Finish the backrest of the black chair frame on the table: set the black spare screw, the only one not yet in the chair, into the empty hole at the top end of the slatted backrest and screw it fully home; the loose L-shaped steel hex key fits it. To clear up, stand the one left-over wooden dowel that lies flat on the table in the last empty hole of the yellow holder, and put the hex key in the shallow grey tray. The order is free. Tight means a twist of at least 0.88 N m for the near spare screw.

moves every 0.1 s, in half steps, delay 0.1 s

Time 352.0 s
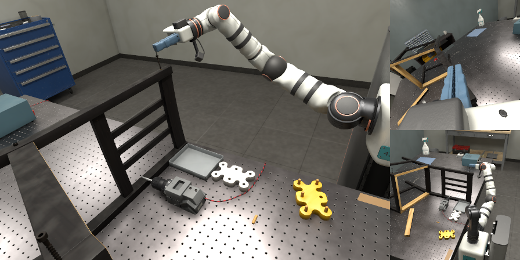C534 R463556450419518445447515583003e561587464

R499504496513550480500
R499506496510560482500
R499506498509580486500
R498506500510590490500
R498506501510588492500
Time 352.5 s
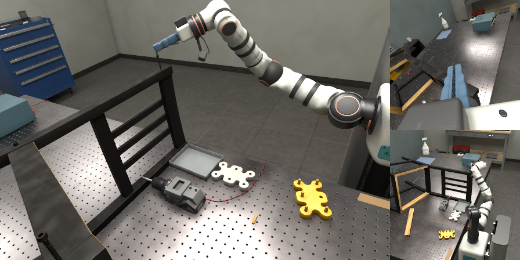C534 R463556450407536496499510600003e557589461

R500506502510580492500
R500506500508564494500
R500504500507548497500
R500504500505542497500
R500506500505542497500
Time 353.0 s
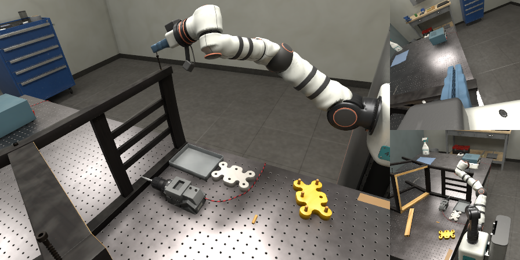C534 R463556450427540556561501579003e557568439

R500504500507540497500
R501504496506526499500
hold
R502504499501506502500
hold
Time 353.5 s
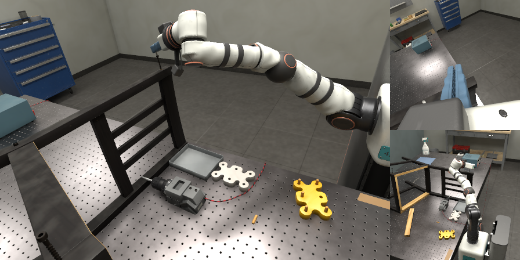C534 R463556450441540570576498565003e553569423

hold
R500504500501490502500
R500506498499474504500
R501504496497468505500
R501504496497474503500
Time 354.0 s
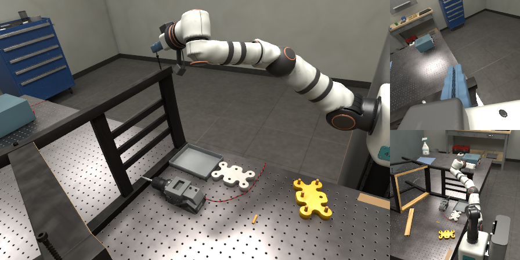C534 R463556450435539565571499571003e556568433

R501504494498484500500
R501504494498488500500
hold
hold
hold
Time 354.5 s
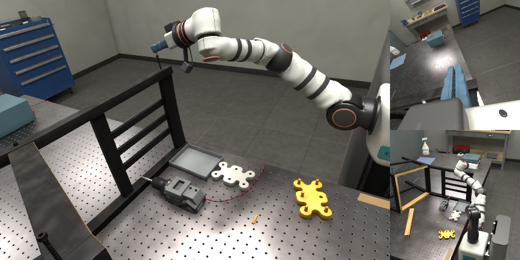C534 R463556450425538554559502580003e558570444

R501504496499494498500
R501504494498492500500
hold
R501504496500496498500
hold
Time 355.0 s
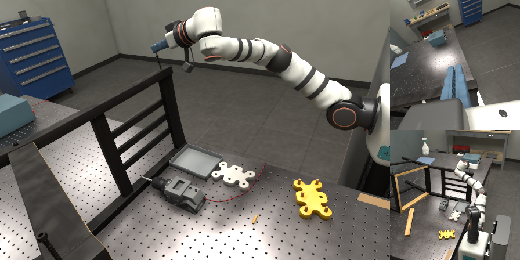C534 R463556450424538552557502582003e558571446

hold
R501504496498492500500
R501504496496488499500
R501504496496490499500
hold
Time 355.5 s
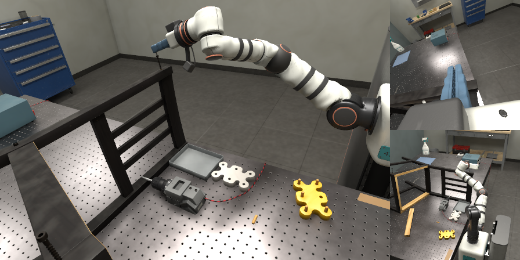C534 R463556450421538548553503585003e558572448

hold
R501500496498472501500
R501496496493444503500
R500494498490424506500
R501494496490414510500
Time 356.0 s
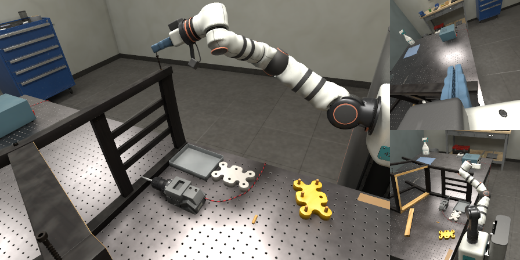C534 R462556450411539524528506596003e558583458

R503496497488412516500
R503496495488416524500
R503496497485426531500
R505498497482442533500
R502498499486466524500
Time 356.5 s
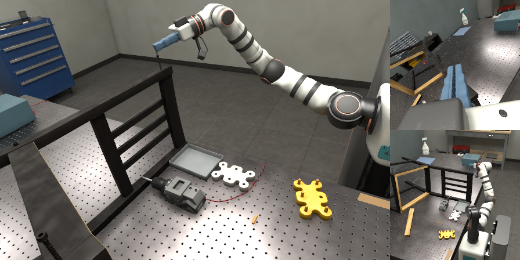C534 R463555449414525456459515590003e559590463

hold
hold
hold
R504502499
R504504499
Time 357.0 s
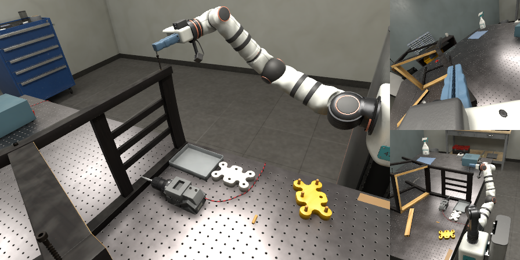C534 R463555449419515444445514583003e560590464

R506506499
R506506501498500500500
R504510501501502494500
R504508501506500491500
R504506499506500491500
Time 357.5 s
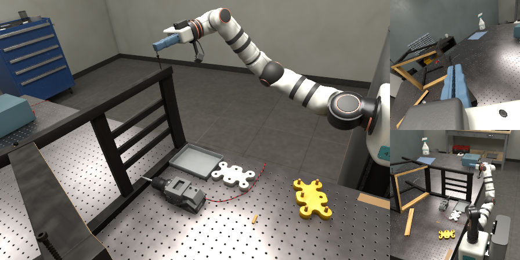C534 R463555449418514445446515583003e559592464

hold
R506506501
hold
hold
R506502501
